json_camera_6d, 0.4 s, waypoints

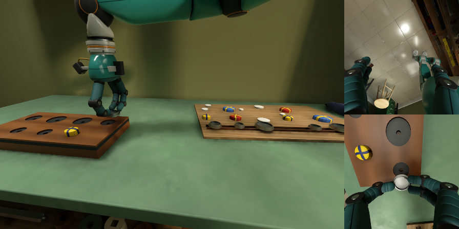R -162 -4 383, 0 93 36, 15 -36 92, 24, tips 0 -21 129, 12 19 131, -12 19 131. L -436 -22 -259, 0 94 35, 69 -25 68, 126, tips 0 75 145, 12 -74 147, -12 -74 147. Base. Head -40 21. Camera 198, 0 -93 -36
{"right": {"position": [-0.162, -0.004, 0.383], "rotation": [-0.989, -0.055, 0.138, 0.148, -0.361, 0.921], "gripper": 0.024, "thumb": [0.000, -0.021, 0.129], "index": [0.012, 0.019, 0.131], "middle": [-0.012, 0.019, 0.131]}, "left": {"position": [-0.436, -0.022, -0.259], "rotation": [-0.728, -0.242, 0.641, 0.685, -0.253, 0.683], "gripper": 0.126, "thumb": [0.000, 0.075, 0.145], "index": [0.012, -0.074, 0.147], "middle": [-0.012, -0.074, 0.147]}, "base": [0.000, 0.000, 0.000], "head": [-0.698, 0.368]}

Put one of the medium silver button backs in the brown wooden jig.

{"right": {"position": [-0.181, 0.011, 0.391], "rotation": [-0.989, -0.048, 0.141, 0.149, -0.362, 0.920], "gripper": 0.009, "thumb": [0.000, -0.016, 0.126], "index": [0.012, 0.015, 0.130], "middle": [-0.012, 0.015, 0.129]}, "left": {"position": [-0.436, -0.022, -0.259], "rotation": [-0.728, -0.242, 0.641, 0.685, -0.254, 0.683], "gripper": 0.126, "thumb": [0.000, 0.075, 0.145], "index": [0.012, -0.074, 0.147], "middle": [-0.012, -0.074, 0.147]}, "base": [0.000, 0.000, 0.000], "head": [-0.697, 0.368]}
